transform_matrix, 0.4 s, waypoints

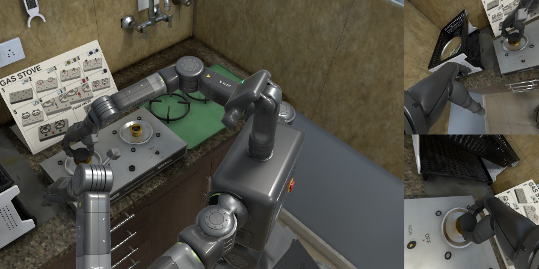R 597 64 958, 0 0 -100, 90 43 0, 48, tips 15 14 124, 23 77 125, 6 77 125, -10 43 56, -22 41 51. L 395 310 1111, 0 0 -100, -100 0 0, 96, tips 15 12 123, 21 -106 124, 4 -106 125, -13 -107 122, -28 -104 102. Base. Camera -129 724 2039, 27 -63 -72, -89 -45 6
right matrix: -0.426 0.905 -0.002 0.597 0.905 0.426 -0.003 0.064 -0.002 -0.003 -1.000 0.958; gripper: 0.048; thumb: 0.015 0.014 0.124; index: 0.023 0.077 0.125; middle: 0.006 0.077 0.125; ring: -0.010 0.043 0.056; little: -0.022 0.041 0.051
left matrix: 0.001 -1.000 -0.002 0.395 -1.000 -0.001 -0.002 0.310 0.002 0.002 -1.000 1.111; gripper: 0.096; thumb: 0.015 0.012 0.123; index: 0.021 -0.106 0.124; middle: 0.004 -0.106 0.125; ring: -0.013 -0.107 0.122; little: -0.028 -0.104 0.102
base: 0.000 0.000 0.000

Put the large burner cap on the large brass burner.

right matrix: -0.426 0.905 0.002 0.598 0.905 0.426 -0.001 0.064 -0.002 0.001 -1.000 0.951; gripper: 0.033; thumb: 0.016 0.032 0.122; index: 0.023 0.068 0.124; middle: 0.006 0.067 0.123; ring: -0.010 0.042 0.056; little: -0.021 0.041 0.051
left matrix: 0.001 -1.000 -0.002 0.395 -1.000 -0.001 -0.001 0.310 0.001 0.002 -1.000 1.111
